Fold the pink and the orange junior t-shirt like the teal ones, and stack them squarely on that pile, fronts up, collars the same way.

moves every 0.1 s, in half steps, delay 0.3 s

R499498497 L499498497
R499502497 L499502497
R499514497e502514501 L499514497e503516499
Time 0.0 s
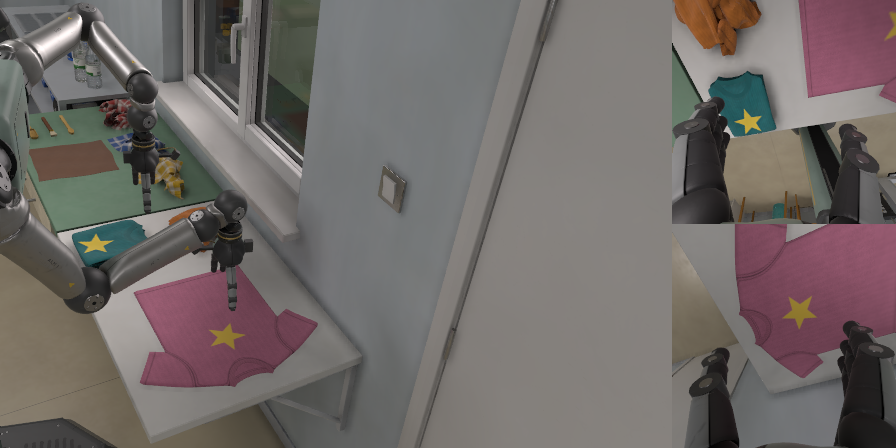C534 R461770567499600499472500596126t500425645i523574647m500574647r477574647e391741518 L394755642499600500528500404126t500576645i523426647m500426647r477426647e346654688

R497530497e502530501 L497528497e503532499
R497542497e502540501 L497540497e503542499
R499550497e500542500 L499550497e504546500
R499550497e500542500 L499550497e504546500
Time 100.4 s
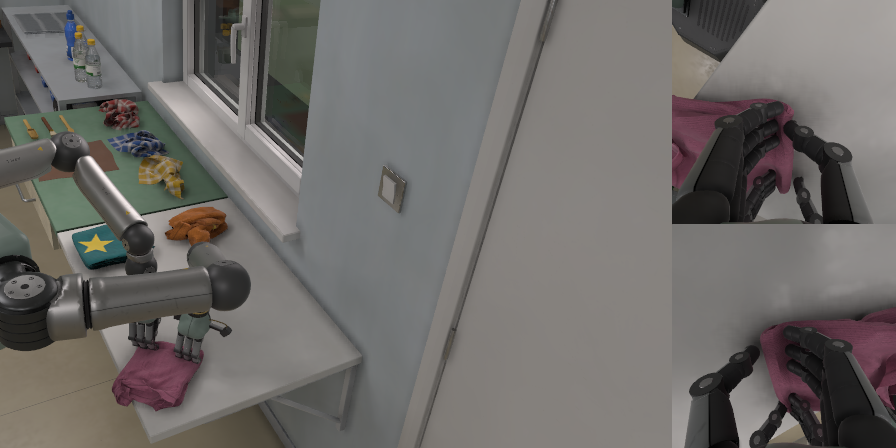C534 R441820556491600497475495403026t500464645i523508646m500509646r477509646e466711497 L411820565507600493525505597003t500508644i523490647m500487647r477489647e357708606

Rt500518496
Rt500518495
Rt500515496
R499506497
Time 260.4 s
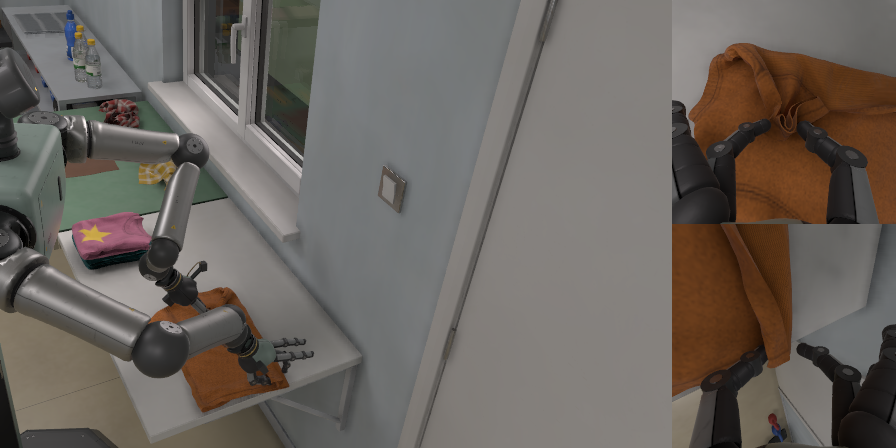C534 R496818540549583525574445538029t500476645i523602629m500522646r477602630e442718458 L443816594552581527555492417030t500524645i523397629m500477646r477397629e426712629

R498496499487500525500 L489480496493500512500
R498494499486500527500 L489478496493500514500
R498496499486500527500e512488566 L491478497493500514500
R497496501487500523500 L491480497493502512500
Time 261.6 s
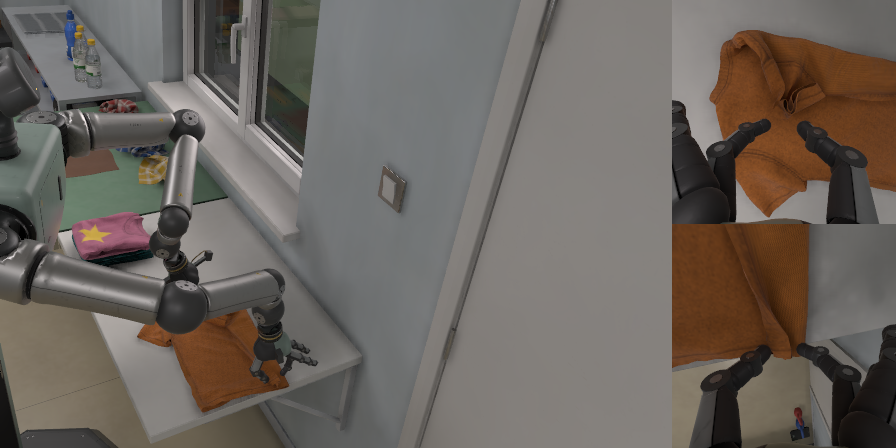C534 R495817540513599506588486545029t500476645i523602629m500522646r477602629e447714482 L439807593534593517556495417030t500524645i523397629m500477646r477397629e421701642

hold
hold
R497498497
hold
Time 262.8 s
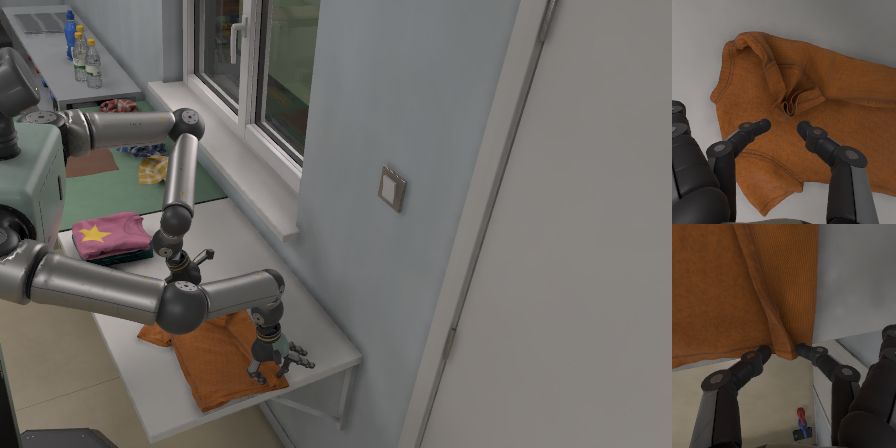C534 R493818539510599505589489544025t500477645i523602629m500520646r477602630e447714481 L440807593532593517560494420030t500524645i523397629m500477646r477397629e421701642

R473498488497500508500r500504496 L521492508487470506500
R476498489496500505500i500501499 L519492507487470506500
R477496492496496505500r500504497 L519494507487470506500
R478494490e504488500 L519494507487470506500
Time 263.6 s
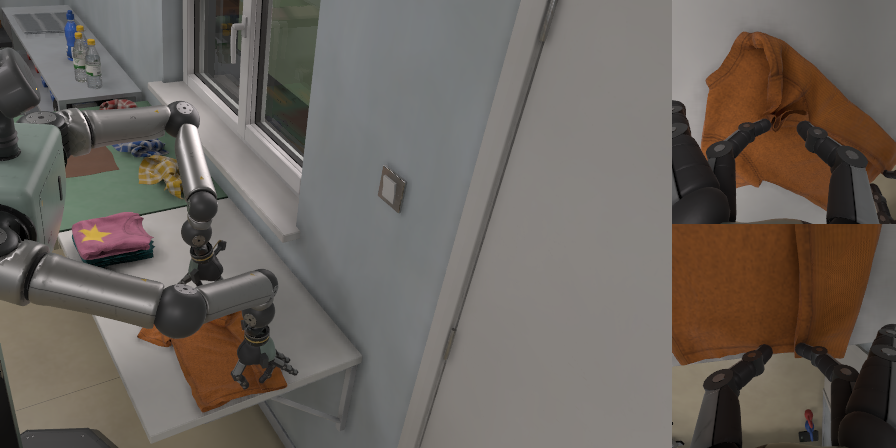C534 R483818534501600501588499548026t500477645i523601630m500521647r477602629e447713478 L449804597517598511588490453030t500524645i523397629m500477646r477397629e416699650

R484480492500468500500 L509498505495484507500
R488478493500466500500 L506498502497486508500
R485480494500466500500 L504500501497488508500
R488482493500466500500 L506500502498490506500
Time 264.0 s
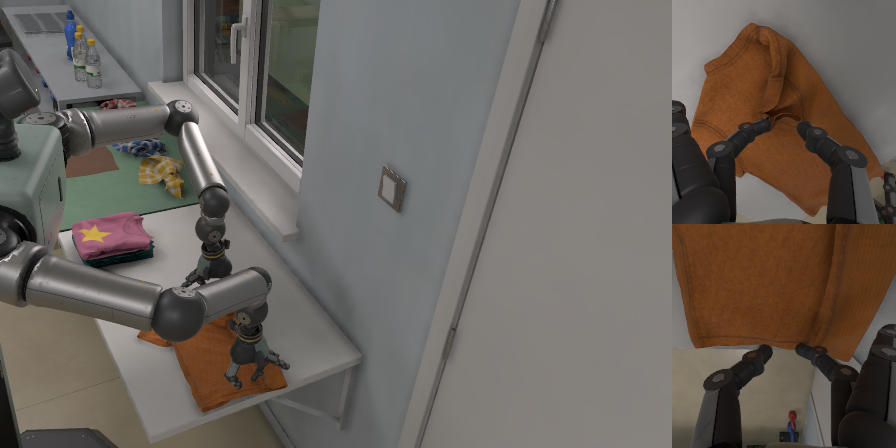C534 R478814532500600500578500562026t500477645i523601630m500521647r477603629e447711473 L452804597509599506595493470030t500524645i523397629m500477646r477397629e415699651

R488482491500466500500 L506500502498490506500
R488482493500468500500e501476496 L506500502496490505500
R487482495500466500500e504478501 L504498501496490505500
R489482496500466500500 L504498501498490506500
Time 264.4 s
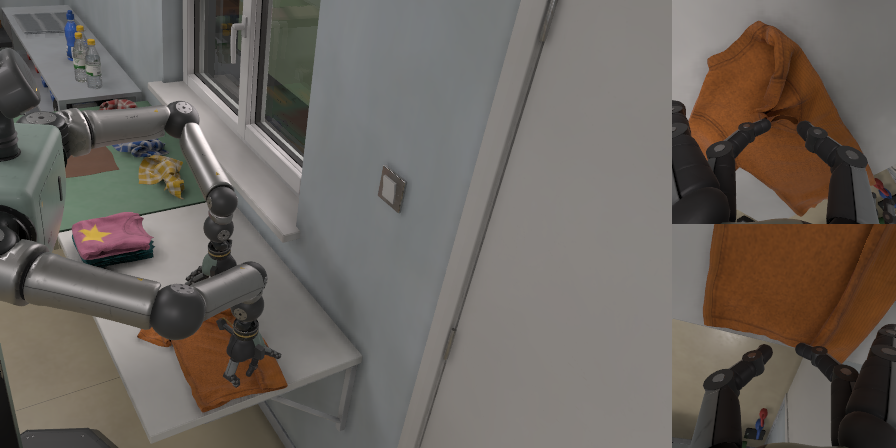C534 R476810531500600501559499581026t500477645i523601630m500521647r477603629e447707471 L453804598503600505598498479030t500524645i523397629m500477646r477397629e416699650

R488486493500468500500 L504500501498492506500
R489484494500466500500 L506498502498492506500
R488488493500466500500 L504500501499492504500
R488486493500466500500 L504500501499492504500
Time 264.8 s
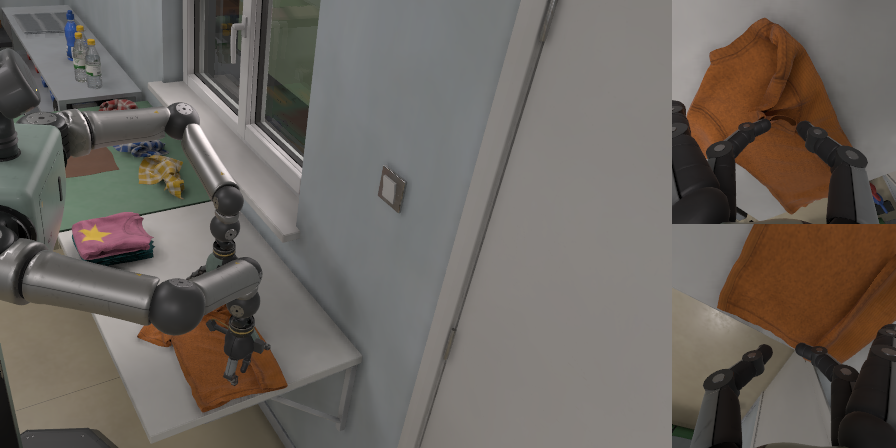C534 R474807530500600501537499593026t500477645i523601630m500521647r477603629e447702469 L455804599499600503599502486030t500524645i523397629m500477646r477397629e416700649

R487488495500468500500 L502500501499492504500
R487490495500466500500 L504500501499492504500
R489492496498466499500 L502500501500494504500
R489492496500468500500 L502500501500494504500e507492488
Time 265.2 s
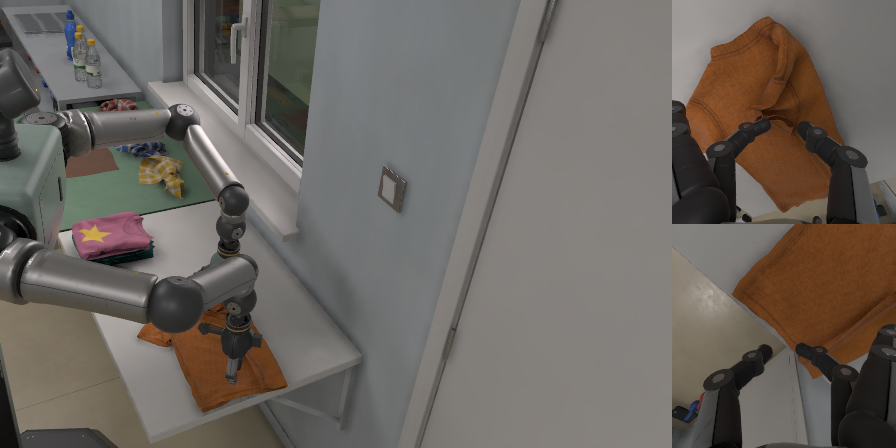C534 R472805528500600501515499599026t500477645i523601630m500521647r477603629e447699467 L456805599495600501600505491030t500524645i523397629m500477646r477397629e417701649

R487494495500468500500 L502500501499492504500
R485496494500466500500 L504500501499494502500e509486488
R485498494500466500500 L502500501499494502500
R487498495500466500500e502486501 L504498501499494502500
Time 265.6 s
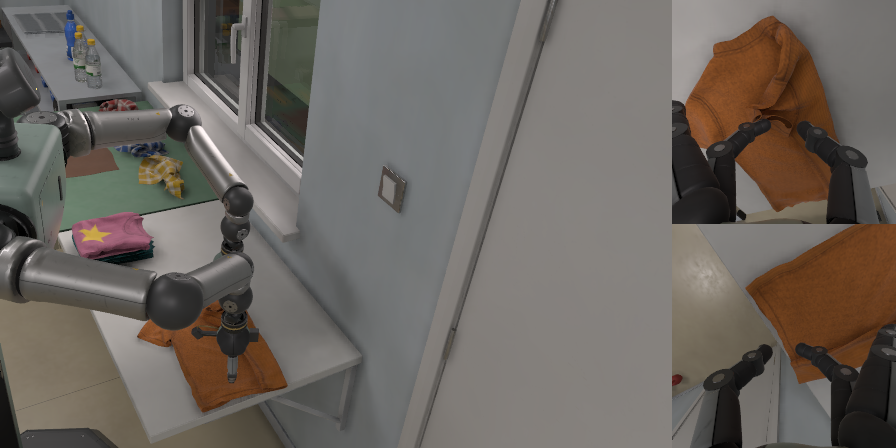C534 R469803528500600501487499599026t500477645i523601630m500521647r477603629e447697466 L457805599492600500600508498030t500524645i523397629m500477646r477397629e418701647

R487498495500466500500 L501500503499494502500
R486500497500466500500 L501502503499496502500
R487500495500468500500 L502502501499496502500
R489498496500468500500 L503500499501496503500
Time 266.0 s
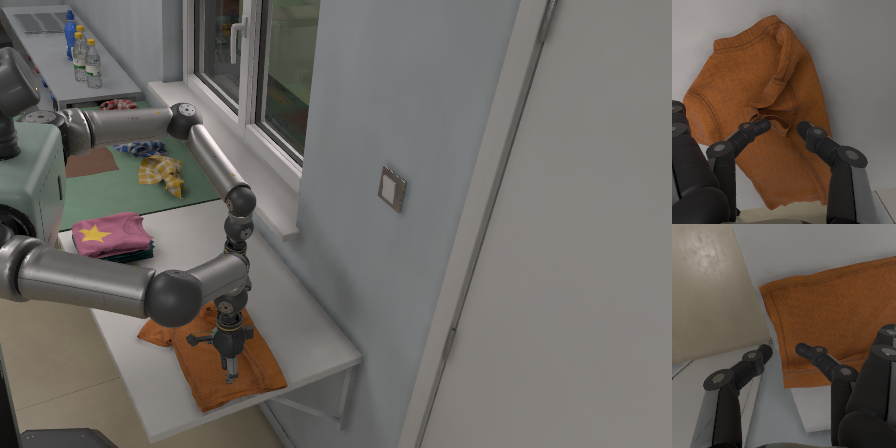C534 R467802527500600501462499592026t500477645i523601630m500521647r477603629e447694465 L458805600490599499599510502030t500524645i523397629m500477646r477397629e419699646

R489498496500466500500 L502500501501496503500
R486500497500466500500 L500500500499496502500
R486500497501468498500 L500500500500496500500
R489500496501468498500 L502500501500496500500
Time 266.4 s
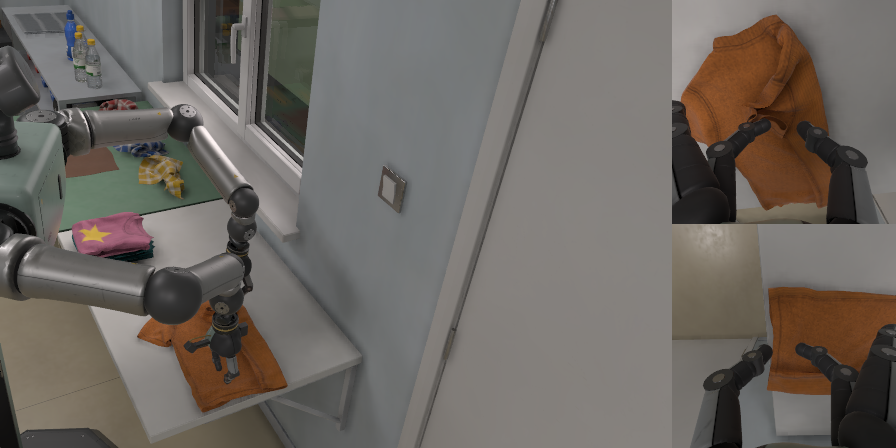C534 R464803526500600500440499580026t500477645i523601630m500521647r477603629e447692465 L459806600488599499599512505030t500524645i523397629m500477646r477397629e419699645

R489498496500466500500 L502500501499496502500
R488500498500466500500e500490511 L502500501499496502500
R488500498500466500500 L500502500500496500500
R489498496500466500500 L500500500500496500500
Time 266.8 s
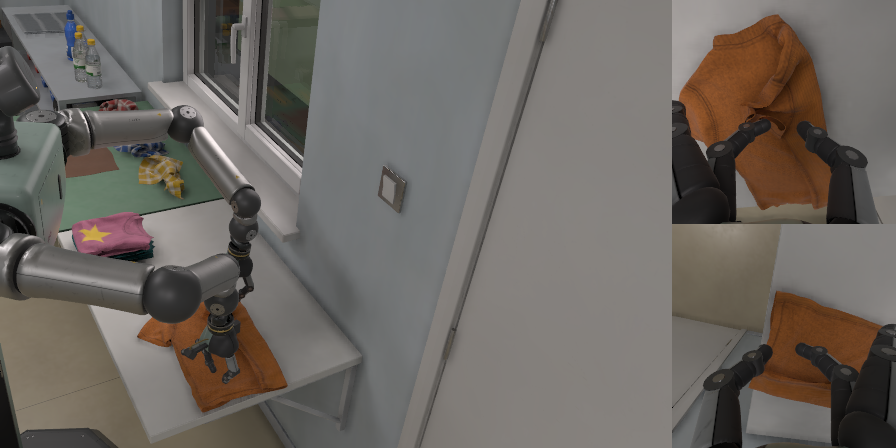C534 R462803525500600501422500562026t500477645i523601630m500521647r477603629e447691464 L459806600487599498599513508030t500524645i523397629m500477646r477397629e420700644

R489498496500466500500 L500500500
R489500496498468499500 L500500500499498502500
R489500496500468500500 L500500500
R491502497500466500500 L500502500502498501500
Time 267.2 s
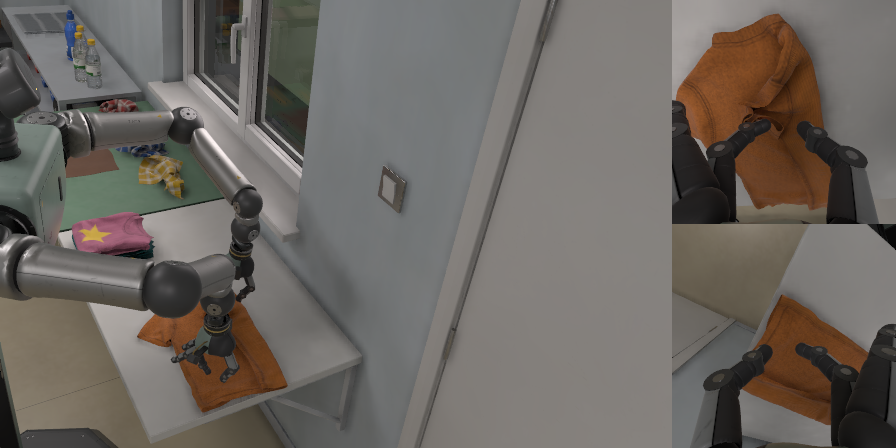C534 R460803525500600501408500540026t500477645i523601630m500521647r477603629e446689465 L460807601487599498598514511030t500524645i523397629m500477646r477397629e420701644

R489502496500466500500 L498502499502498501500
R488500498500466500500 L500500500500496500500
R491500497500466500500 L499500502
R491502497500466500500 L499502502500498500500
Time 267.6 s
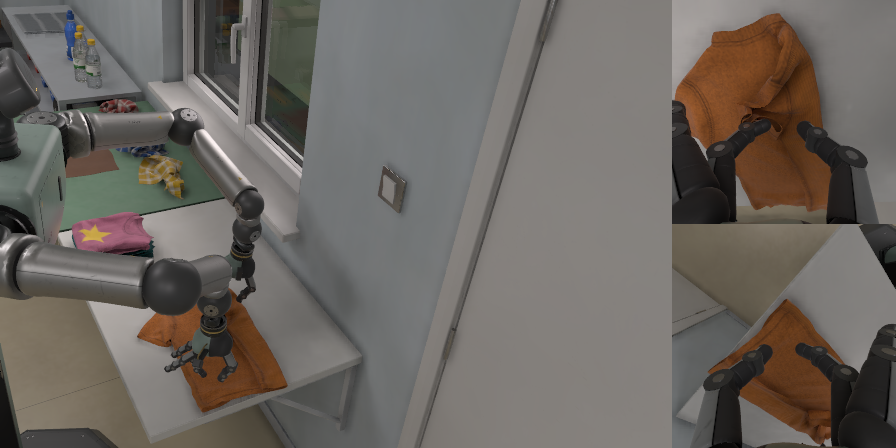C534 R458804524500600500401500516026t500477645i523601630m500521647r477603629e446687465 L460808601486599498598515513030t500524645i523397629m500477646r477397629e420701644

R489502496500468500500
R488500498501468498500e500510494 L500500500499498502500
R490500498501466498500e500512494 L500500500
R491502497500466500500 L498502499
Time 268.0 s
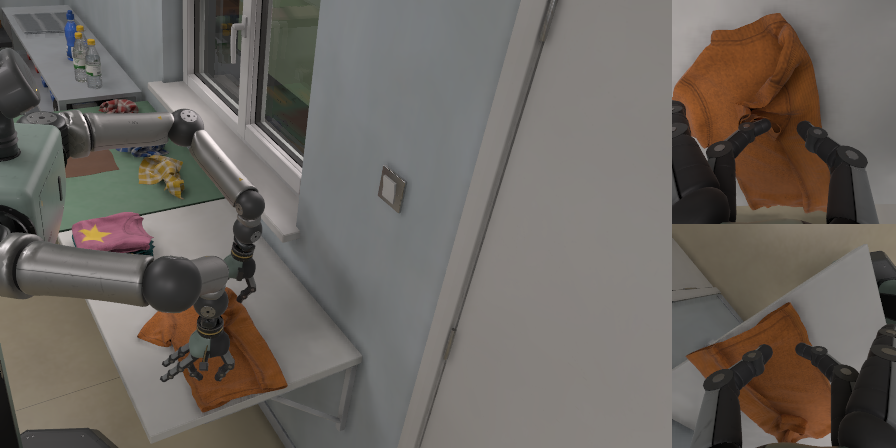C534 R456804524500600500400500490026t500477645i523601630m500521647r477603629e446686465 L461808601485599497598515514030t500524645i523397629m500477646r477397629e420702643

R491502497500472500500e500510500
R490502498500476500500e500522489 L500500500
R492502497500482500500 L500498500502498501500
R497500497500488500500
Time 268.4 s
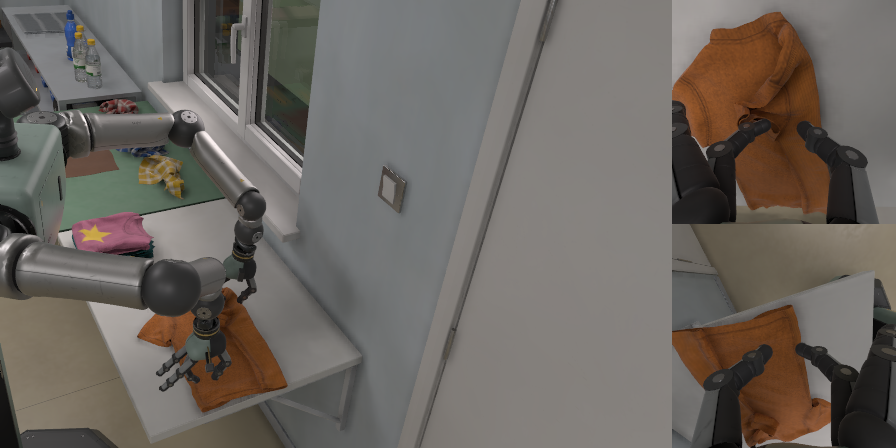C534 R454805523500600500406500466026t500477645i523601630m500521647r477603629e446687464 L461809601484599497598516515030t500524645i523397629m500477646r477397629e420702643

hold
hold
R497498501 Lt500491500i500505505m500507500r500504504
Lt500489500i500514510r500514510
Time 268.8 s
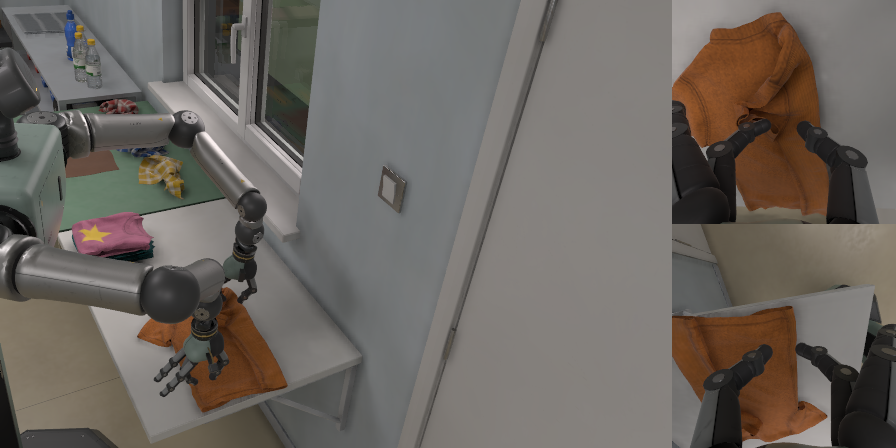C534 R453805523500600500411500455026t500477645i523601630m500521647r477603629e446690463 L461809601484599498597516516030t500524645i523397629m500477646r477397629e421702642

Lr500514510
Li500511508r500514510
Li500514509r500515508
Li500515508r500515508
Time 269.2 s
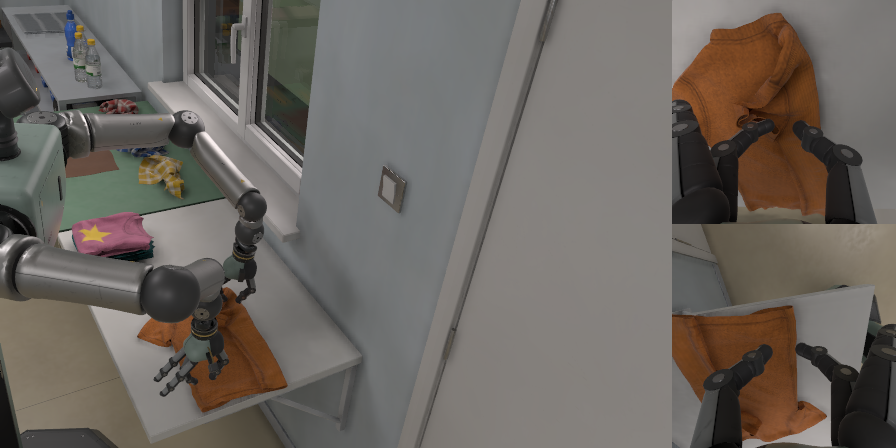C534 R453805523500600500411500455026t500477645i523601630m500521647r477603629e446690463 L461809601484599498597516516018t500518645i523404635m500482646r477404635e421702642

Lt500499500i500515507r500515507
Li500516506r500516506
Li500516506r500516505
Li500509503r500516505
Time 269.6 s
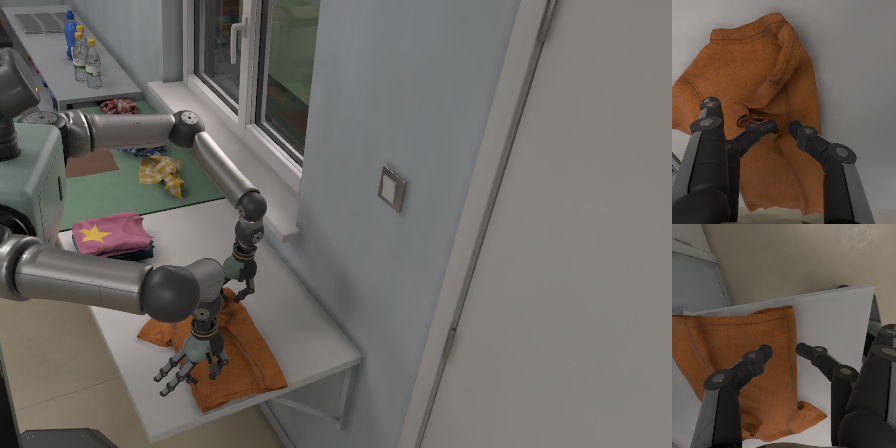C534 R453805523500600500411500455026t500477645i523601630m500521647r477603629e446690463 L461809601484599498597516516012t500514645i523424648m500484646r477422645e421702642

Lr500516504
Li500503501r500516503
L498500499r500516502
L498504499r500517501
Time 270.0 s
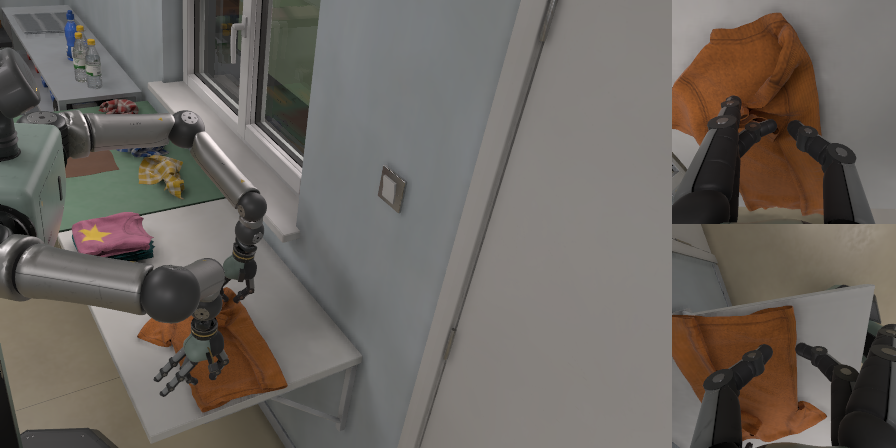C534 R453805523500600500411500455026t500477645i523601630m500521647r477603629e446690463 L461809601484599498597516516012t500513645i523442654m500484646r477437650e421702642

L498508499499500502500i500502500r500516500
L498514499499498504500r500515500
L501520498498498506500i500502500r500512499
L500522500498498506500i500506501r500509498
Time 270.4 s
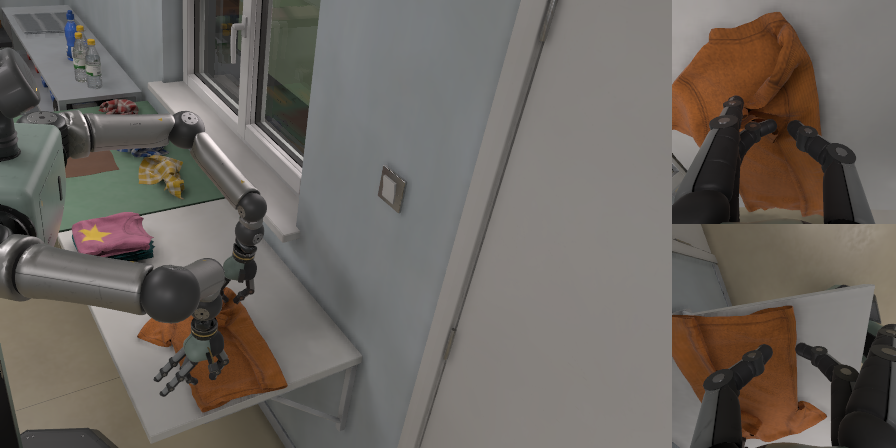C534 R453805523500600500411500455026t500477645i523601630m500521647r477603629e446690463 L461810601484599498597516516012t500513645i523444655m500484646r477458654e421702642

L500520500499496504500i500507501
L500516500499498504500i500507501r500505498
L498512499r500505498
Li500504500r500505498
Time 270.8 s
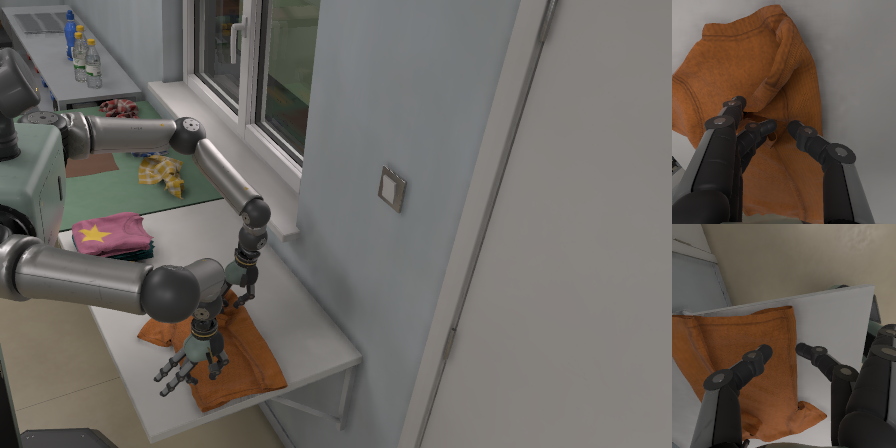C534 R453805523500600500411500455026t500477645i523601630m500521647r477603629e446690463 L461814601480598496596521518012t500513645i523448655m500484646r477473652e422705639

L498500499500498500500r500505498
Li500503500r500505497
Li500504500
Lr500504498
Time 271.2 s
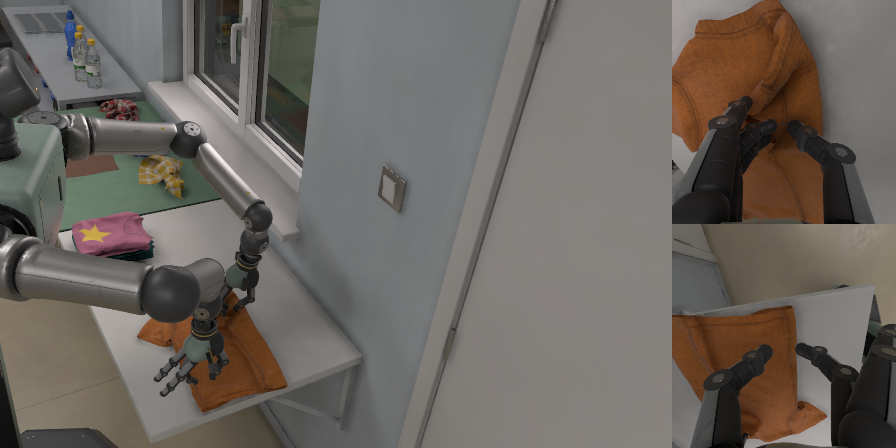C534 R453805523500600500411500455026t500477645i523601630m500521647r477603629e446690463 L461816601478598495596522518012t500513645i523455656m500484646r477478650e423707638

Li500504499r500502499
Li500503499
L498508499i500503499
L498518499i500505499
